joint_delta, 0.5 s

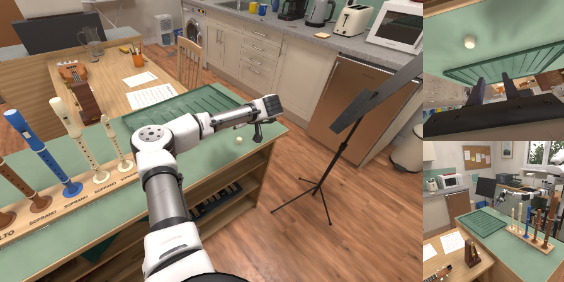R joints -29 88 93 89 -44 -94 -98, 903 -49 128, 54 44 -72, -62 78 0, 37. Torso joints 667. Base. Camera 253 4 643, 72 3 -69, 5 -100 0

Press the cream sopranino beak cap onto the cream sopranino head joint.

R577455532401535544482500
